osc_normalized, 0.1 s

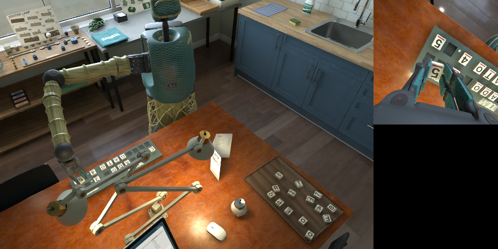R 756 -588 106, -1 0 -100, -66 75 1, 29. Base. Camera 1646 -92 1301, -70 9 -71, 15 99 -3

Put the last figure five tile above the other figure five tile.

[0.021, -0.034, -0.055, 0.005, -0.002, -0.110, 0.71, 0.000, 0.000, 0.000]
